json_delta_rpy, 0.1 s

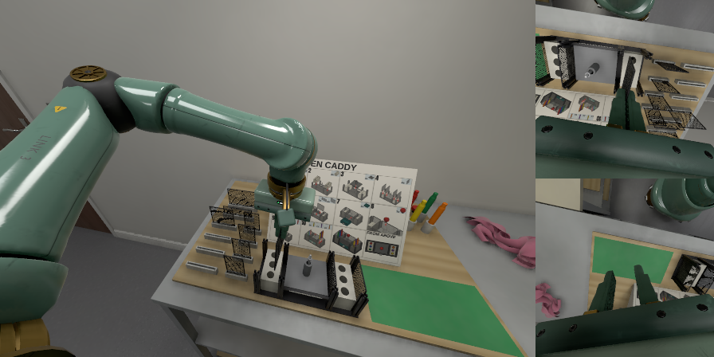R 434 -327 280, -1 0 -100, -58 81 0, 29. L 410 112 220, 0 2 -100, -9 100 2, 2. Base. Camera 150 35 547, 76 33 -56, 39 -92 0

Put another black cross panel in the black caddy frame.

{"left": {"position": {"x": -0.2, "y": -4.3, "z": -6.3}, "rotation": {"roll": 0.1, "pitch": 0.1, "yaw": 1.4}, "grip": 0.00}}
